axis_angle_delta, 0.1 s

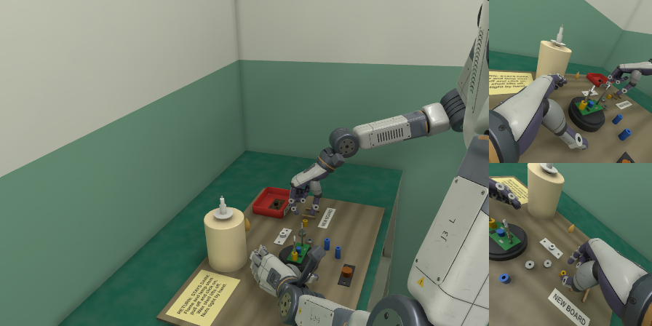R 484 -224 59, -5 20 -98, 96 27 0, 16, tips 15 25 125, 16 68 125, 6 44 74, -10 40 66, -22 39 60. L 456 -2 49, -1 -87 -50, -97 13 -20, 96, tips 15 24 116, 21 -118 116, 5 -119 118, -12 -119 114, -28 -115 94. Base. Camera 181 748 696, 40 -81 -43, -91 -42 -6

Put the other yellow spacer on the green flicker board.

right position: 0.0 0.0 -1.3; gripper: 1.6; thumb: 0.0 0.0 0.0; index: 0.0 0.0 0.0; middle: 0.0 0.0 0.0; ring: 0.0 0.0 0.0; little: 0.0 0.0 0.0
left position: 0.0 0.0 0.0; thumb: 0.0 0.0 0.0; index: 0.0 0.0 0.0; middle: 0.0 0.0 0.0; ring: 0.0 0.0 -0.1; little: 0.0 0.0 0.0
base: 0.0 0.0 0.0
